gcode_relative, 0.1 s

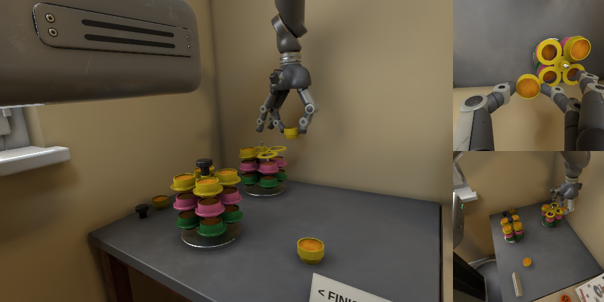R 685 60 210, -1 0 -100, 11 99 0, 43, tips 0 -35 176, 30 96 176, 0 31 178, -30 95 176. Camera -59 -277 324, 76 61 -22, 61 -79 -8

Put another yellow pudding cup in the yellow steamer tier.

G91 G1 X3.8 Y17.5 Z-7.3 A-0.1 B-0.1 C2.0 S27.7
